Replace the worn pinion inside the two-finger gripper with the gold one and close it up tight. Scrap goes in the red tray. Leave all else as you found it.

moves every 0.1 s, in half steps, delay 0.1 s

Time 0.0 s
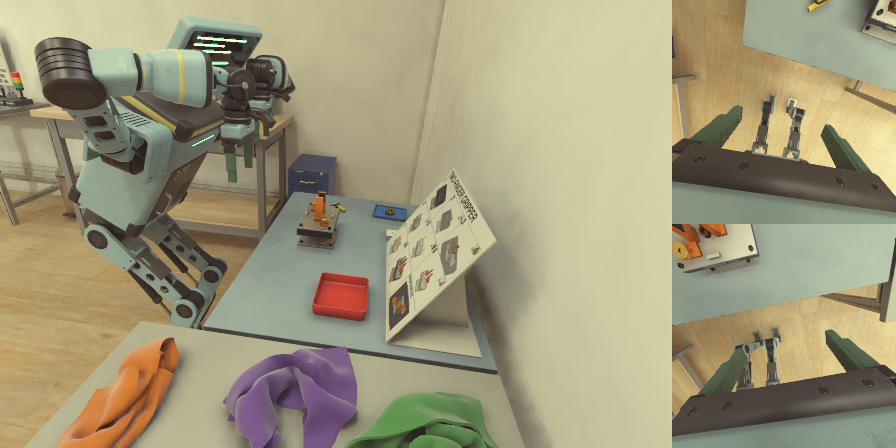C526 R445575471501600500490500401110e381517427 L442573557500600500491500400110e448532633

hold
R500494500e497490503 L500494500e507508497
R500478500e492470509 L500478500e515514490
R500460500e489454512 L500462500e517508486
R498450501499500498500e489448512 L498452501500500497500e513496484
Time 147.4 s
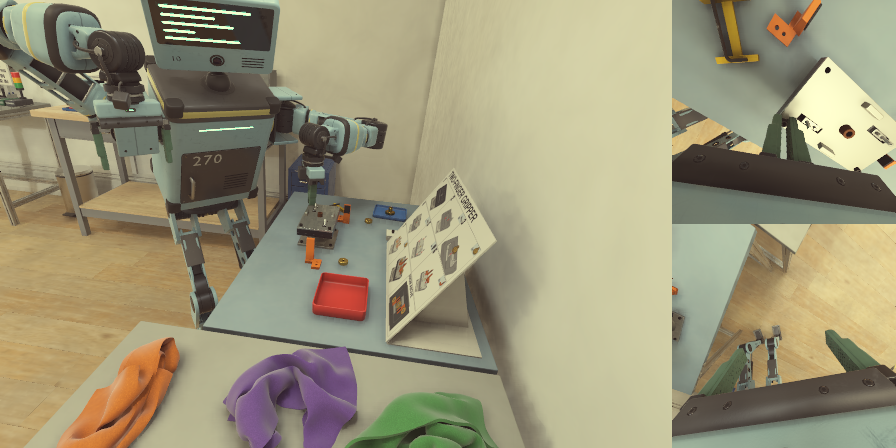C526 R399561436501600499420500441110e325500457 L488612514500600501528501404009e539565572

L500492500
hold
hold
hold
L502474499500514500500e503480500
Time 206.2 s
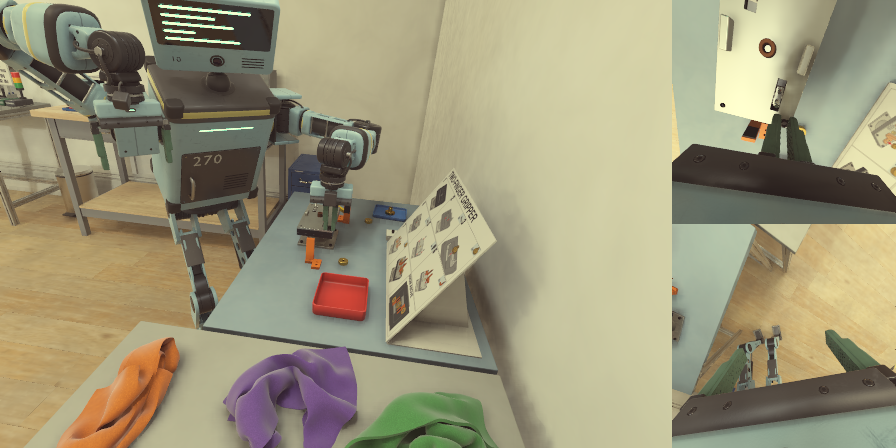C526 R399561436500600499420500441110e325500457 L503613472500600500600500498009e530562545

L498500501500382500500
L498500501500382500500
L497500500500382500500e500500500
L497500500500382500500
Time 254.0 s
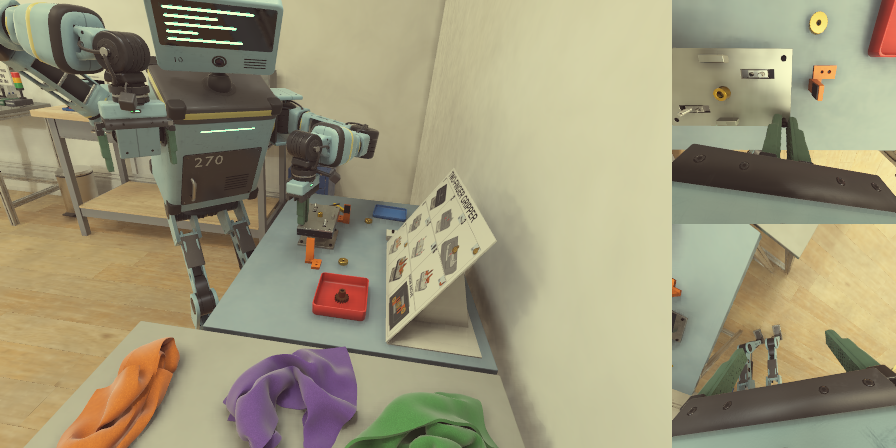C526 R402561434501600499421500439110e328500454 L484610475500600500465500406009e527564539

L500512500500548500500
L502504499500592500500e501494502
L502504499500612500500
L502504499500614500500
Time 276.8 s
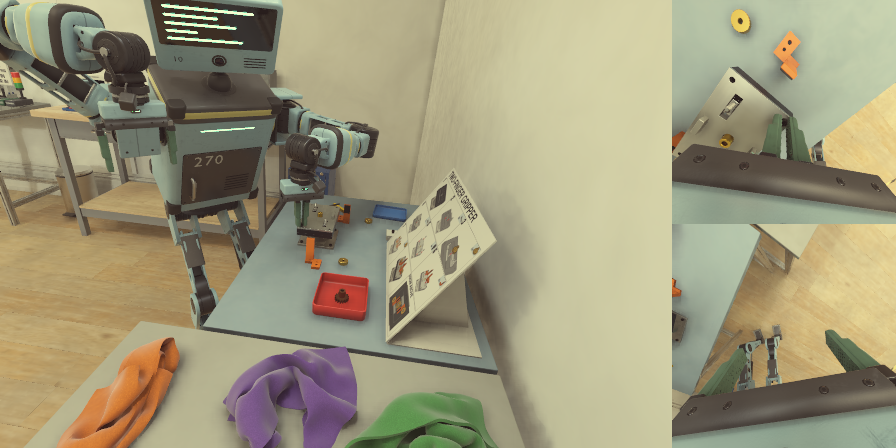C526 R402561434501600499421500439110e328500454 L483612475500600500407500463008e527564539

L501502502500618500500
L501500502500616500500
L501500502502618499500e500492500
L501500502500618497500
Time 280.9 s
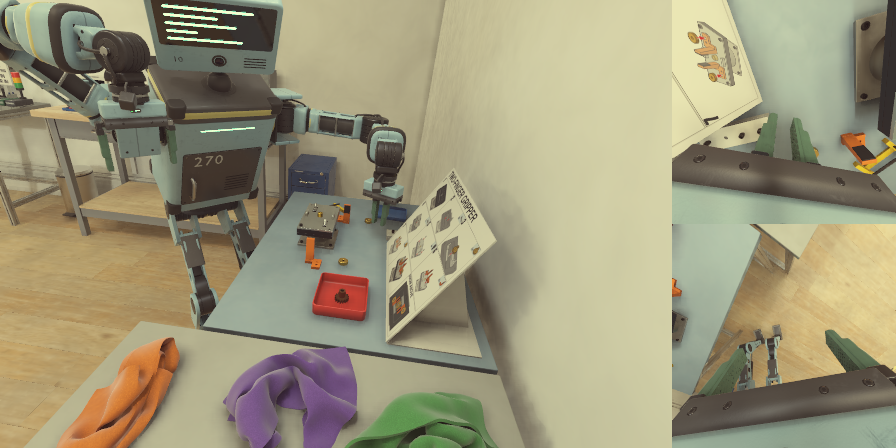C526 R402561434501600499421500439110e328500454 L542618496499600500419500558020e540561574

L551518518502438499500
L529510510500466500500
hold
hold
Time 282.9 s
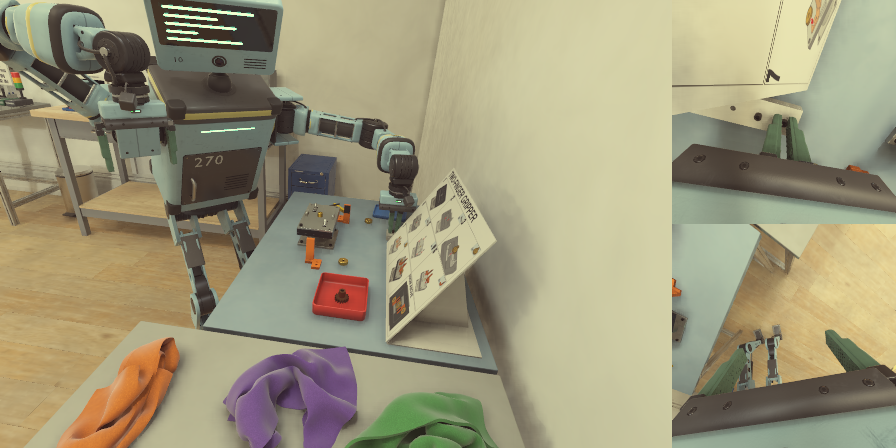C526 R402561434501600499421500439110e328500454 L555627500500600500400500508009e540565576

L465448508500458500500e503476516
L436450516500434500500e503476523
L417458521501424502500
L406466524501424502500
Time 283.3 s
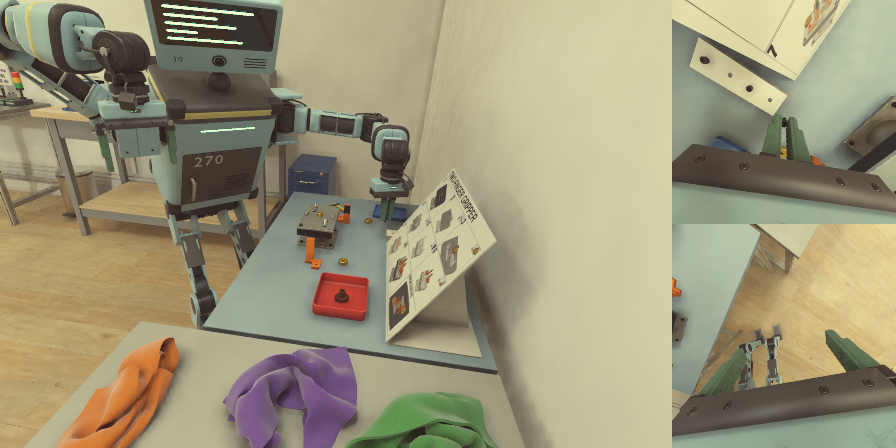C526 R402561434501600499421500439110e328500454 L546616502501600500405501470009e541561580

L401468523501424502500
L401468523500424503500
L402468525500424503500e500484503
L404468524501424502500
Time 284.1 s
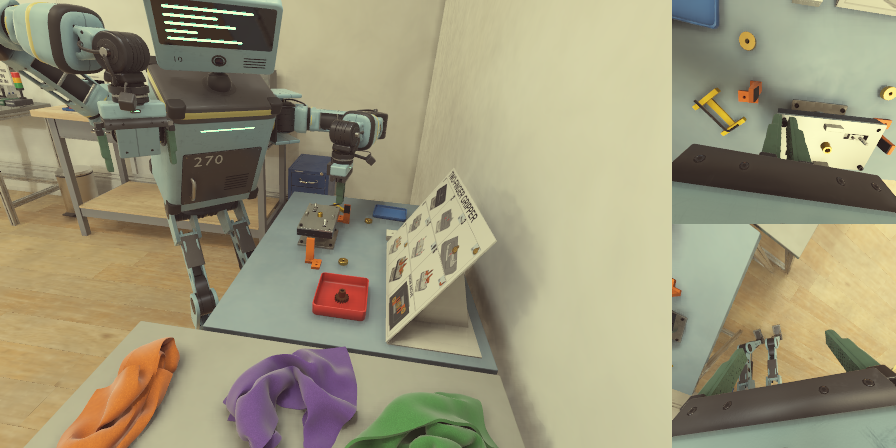C526 R402561434501600499421500439110e328500454 L511608511501600500479500402009e541558582

L498502501500498500500
hold
hold
L496506498
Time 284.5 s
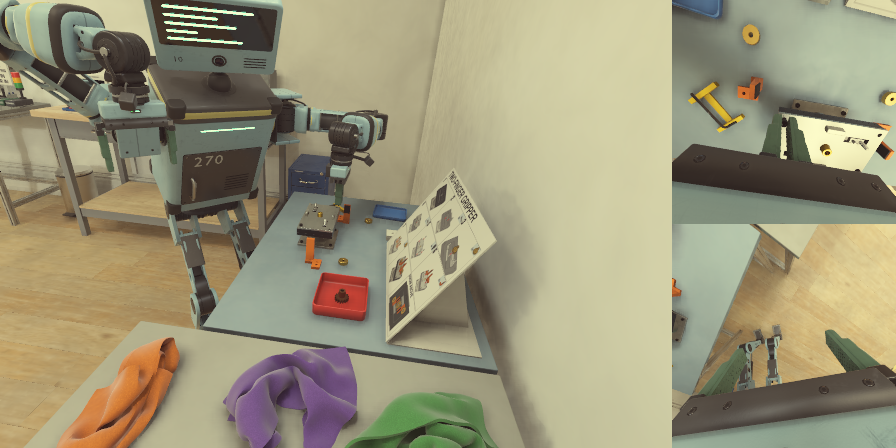C526 R402561434501600499421500439110e328500454 L510609511500600500482500402009e541559582

L492512499
L493516501
L497516500500502500500
L500512500500538500500
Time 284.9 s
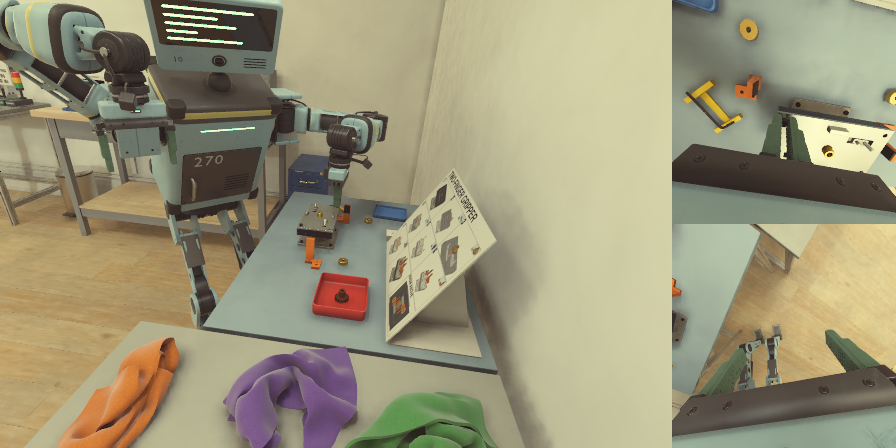C526 R402561434501600499421500439110e328500454 L509612511500600500482500402009e541560582

L500504500500584500500e500496500
L502504499500610500500
L502504499500616500500
L502504499500616500500e500498500
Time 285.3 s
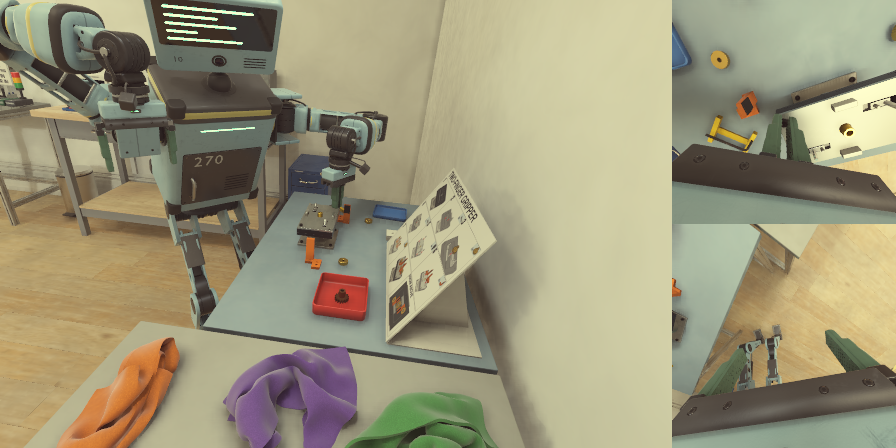C526 R402561434501600499421500439110e328500454 L509612511500600500427500431009e541560582

L502504499500614500500
L502504499500614500500
L502504499500616500500
L500504500500616500500e500496500
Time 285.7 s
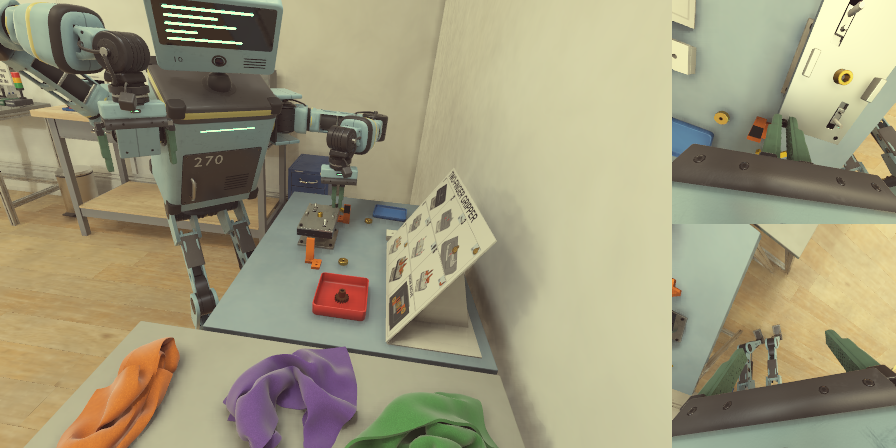C526 R402561434501600499421500439110e328500454 L509612511500600500401500511009e541560582

L500504500500616500500
L500504500500616500500
L500504500500616500500
L500504500500616500500e500496500
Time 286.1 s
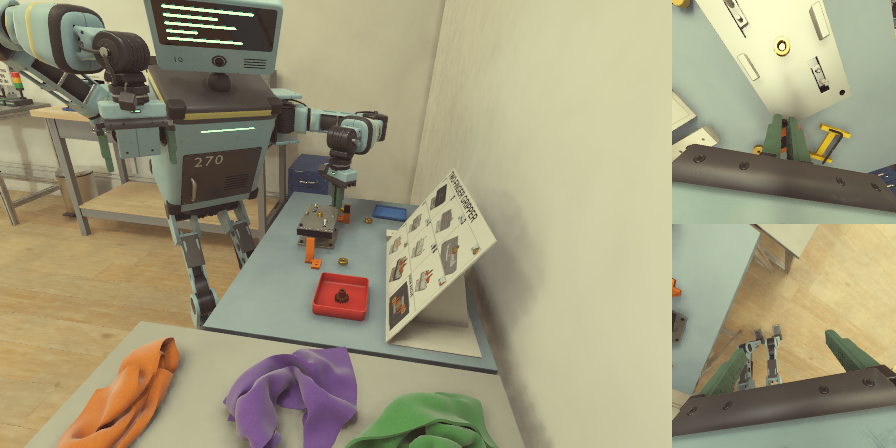C526 R402561434501600499421500439110e328500454 L509612511500600500444500583009e541560582

L500504500500614500500
L500504500500614500500
L500504500500616500500
L500504500500616500500e500498500
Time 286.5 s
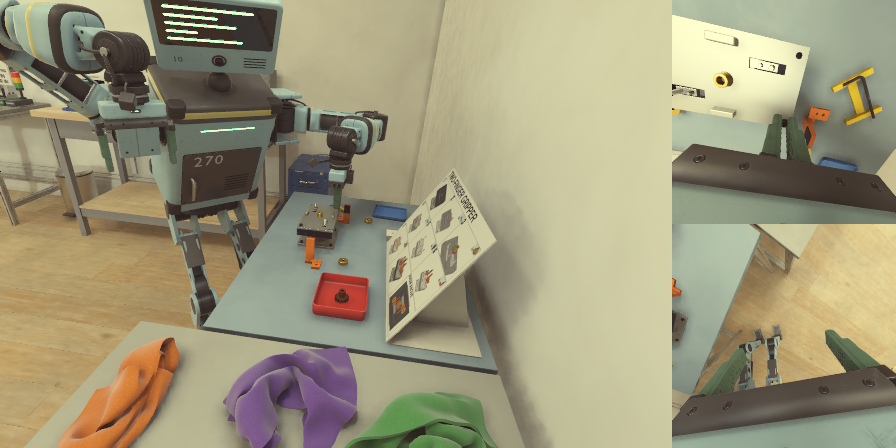C526 R402561434501600499421500439110e328500454 L509612511500600500516500599009e541559582

L500504500500616500500
L500504500500616500500
L500504500500614500500e501498502
L500504500500614500500
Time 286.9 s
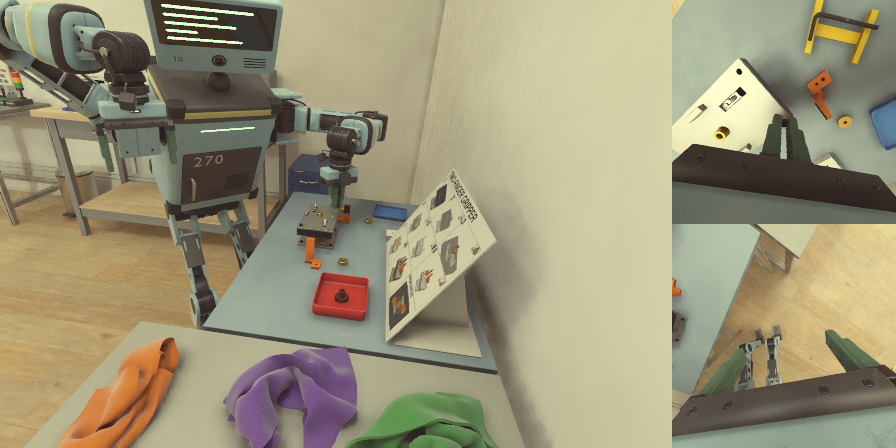C526 R402561434501600499421500439110e328500454 L509612511500600500591500542009e541559582

L500504500500614500500
L500498500500578500500
L500492500500530500500
hold
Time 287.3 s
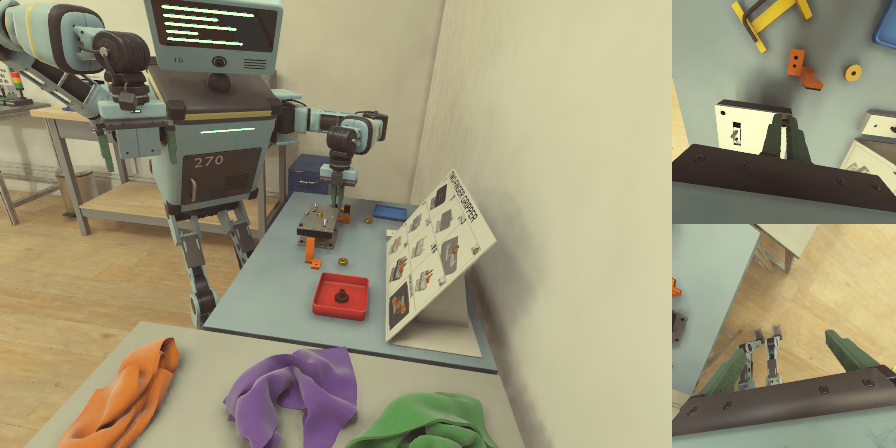C526 R402561434501600499421500439110e328500454 L509612511500600500598500479009e541559582

L500490500
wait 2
L500494500500452500510e500492500
L500498500500402500507
L500504503500384500500
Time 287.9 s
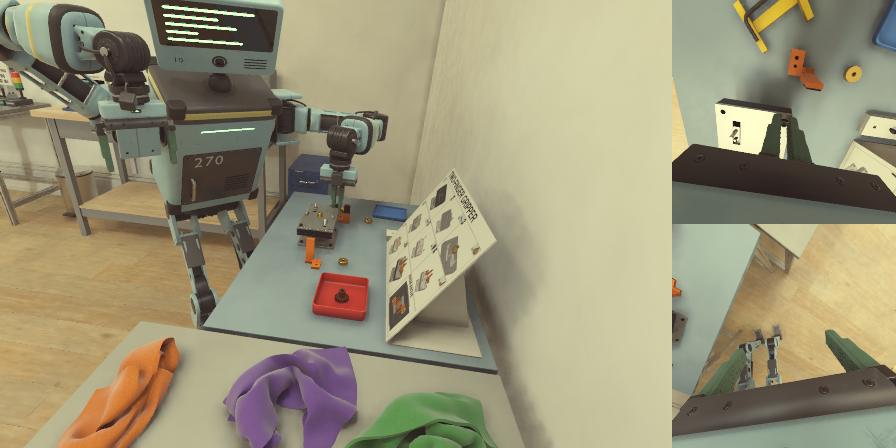C526 R402561434501600499421500439110e328500454 L509612511500600500600500490017e541559582

L500506503500382500500e499502498
L500502500500382500500
L500500500500384500500
L498500501500384500500e500498500
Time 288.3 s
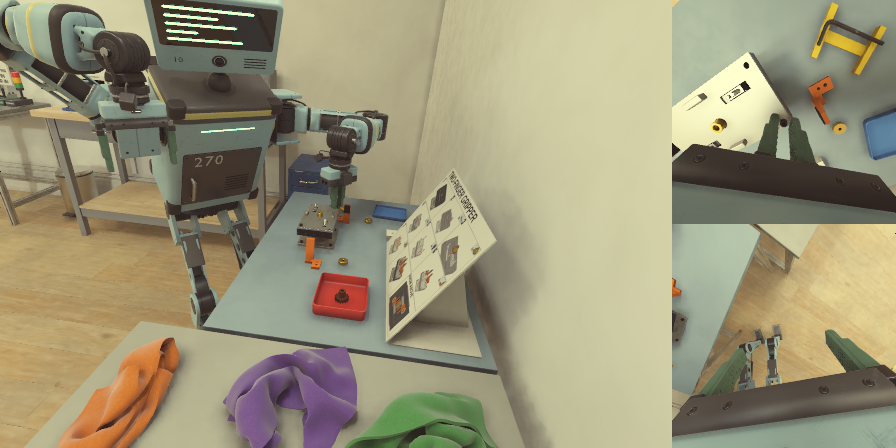C526 R402561434500600499421500439110e328500454 L509612511500600500571500571016e541559582

L500500500500384500500
L500500500500382500500
L500502500501384502500e501500502
L500500500500382500500
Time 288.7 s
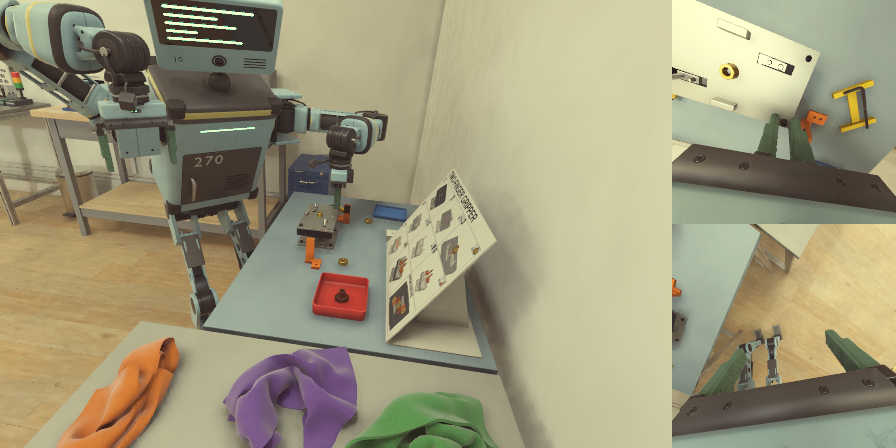C526 R402561434501600499421500439110e328500454 L509612511500600500491500600016e541559582

L500498500500382500500
L500500500500382500500
L500500500500384500500e500496500
L500500500500384500500
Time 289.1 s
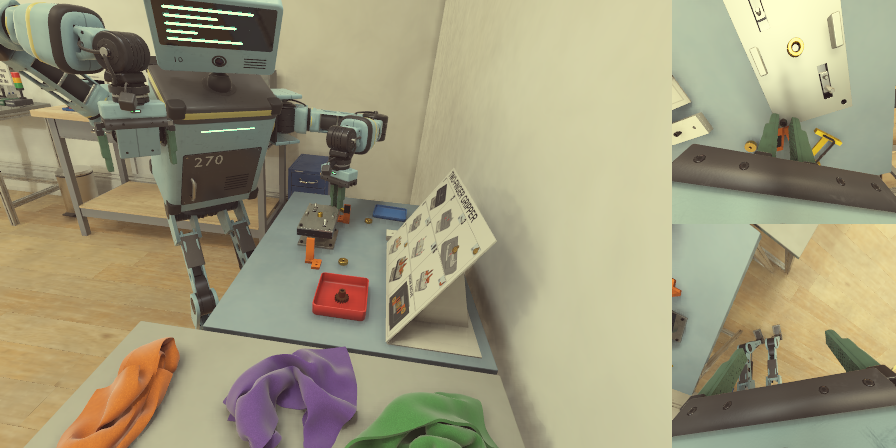C526 R402561434501600499421500439110e328500454 L509612511500600500417500556016e541560582

L500500500500384500500
L500502500500382500500e501500502
L500500500498382501500
L500498500498382501500
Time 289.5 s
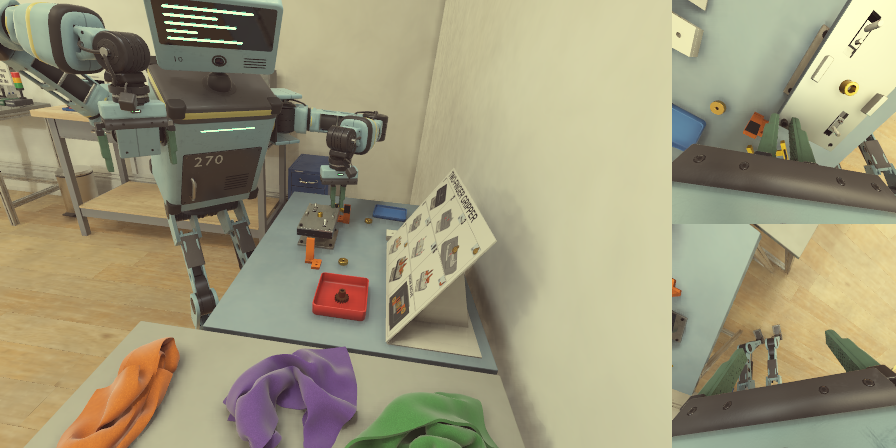C526 R402561434500600499421500439110e328500454 L509612511500600500404500472016e541559582

L500500500500384500500
L500500500500384500500e500496500
L500500500500382500500
L500498500500384500500
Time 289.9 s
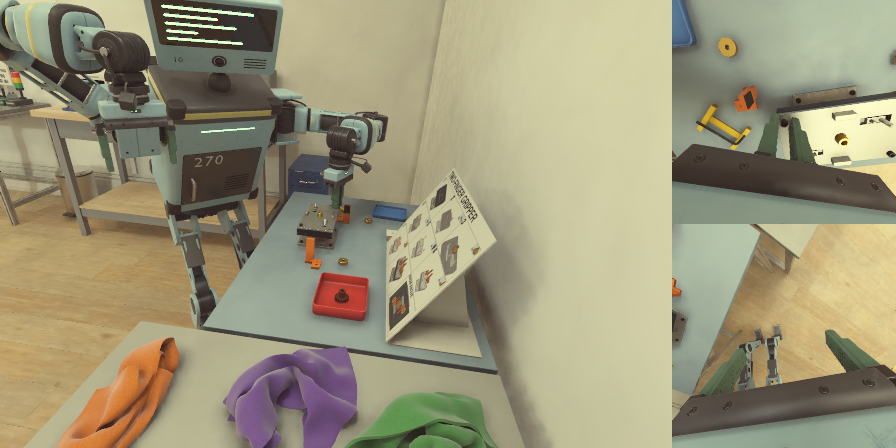C526 R402561434501600499421500439110e328500454 L509612511500600500461500408016e541560582

L500500500500382500500
L500500500500382500500e501496502
L500500500500398500484
L500500500500482500500
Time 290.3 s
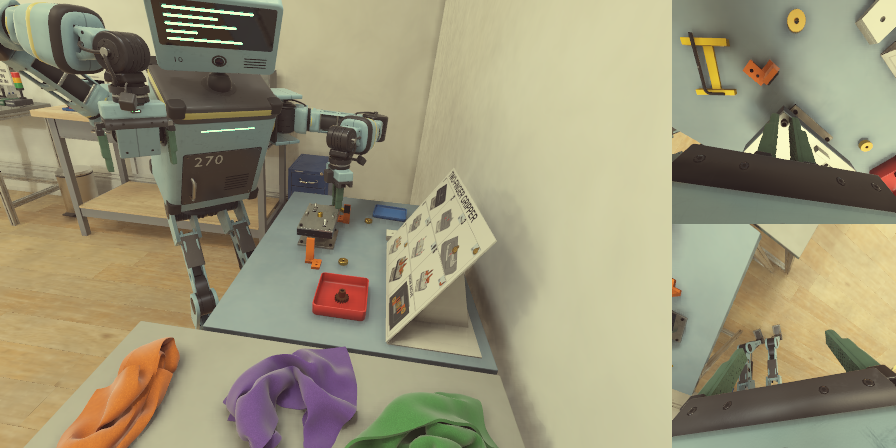C526 R402561434500600499421500439110e328500454 L509612511500600500547500412016e541560582

L500500500500570500500
L500502500500610500500e499498498
L500500500500618500500
L498502501500620500500
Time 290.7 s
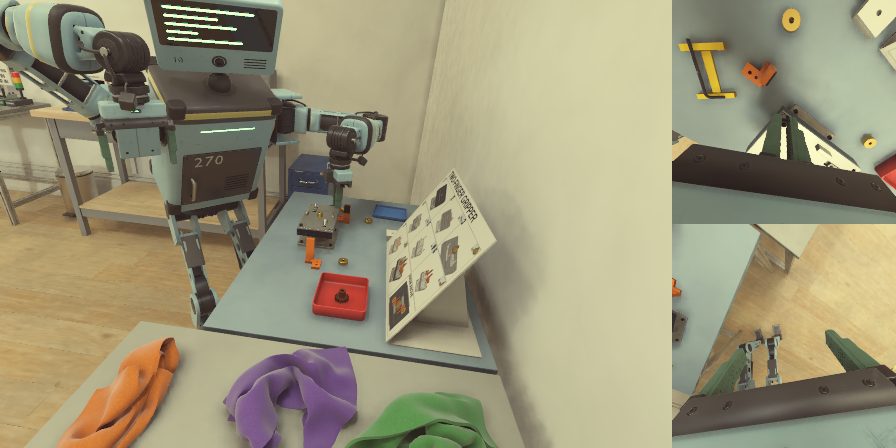C526 R402561434501600499421500439110e328500454 L509612511500600500521500402009e541560582

L498502501500618500500e500498500
L498502501501616502500
L498502501501616502500
L498502501500618500500
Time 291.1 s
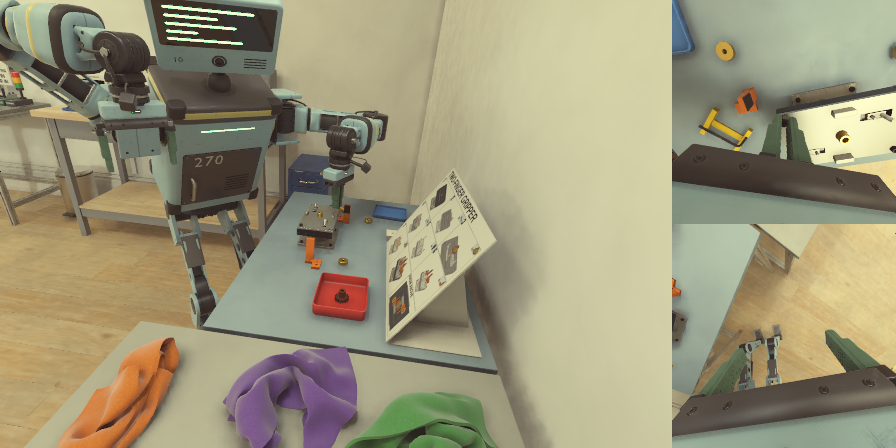C526 R402561434500600499421500439110e328500454 L509612511500600500446500416009e541559582

L498502501500618500500e500496500
L498502501502618499500
L498502501502618499500
L498500501500618500500e499498498
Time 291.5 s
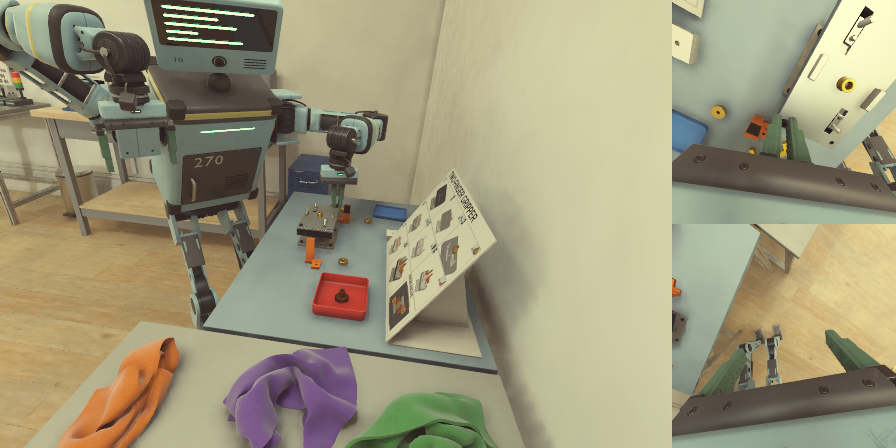C526 R402561434501600499421500439110e328500454 L509612511500600500400500500009e541559582

L500502500500618500500
L500502500502616499500
L501502502502616499500e501498502
L500500500500618500500
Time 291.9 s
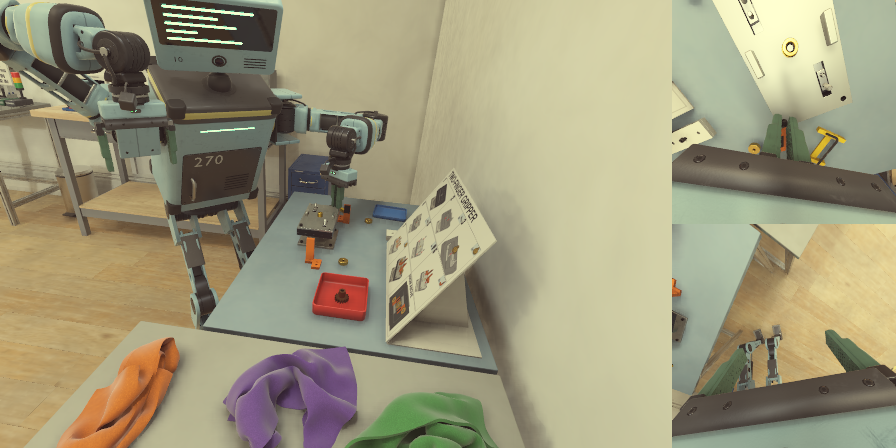C526 R402561434501600499421500439110e328500454 L509612511500600500436500577009e541560582

L500500500500620500500
L500500500500618500500e500496500
L500500500500618500500
L500502500500616500500
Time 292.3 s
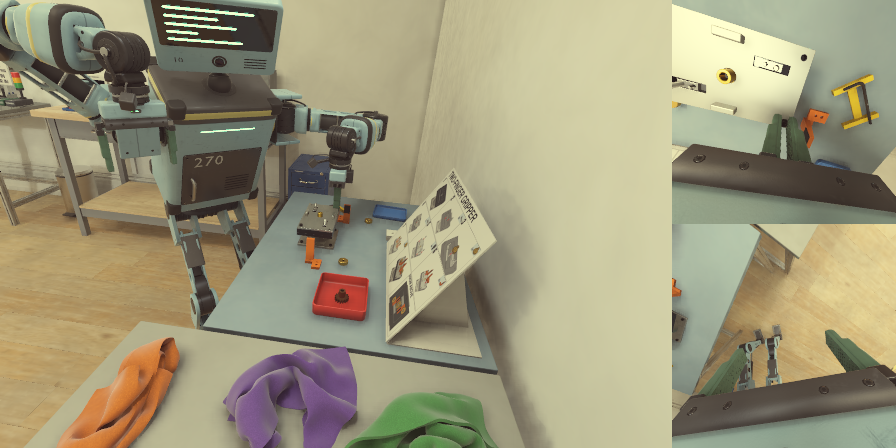C526 R402561434501600499421500439110e328500454 L509612511500600500509500600009e541559582

L500502500500618500500
L500502500500618500500e500496500
L500502500500618500500
L500502500500618500500
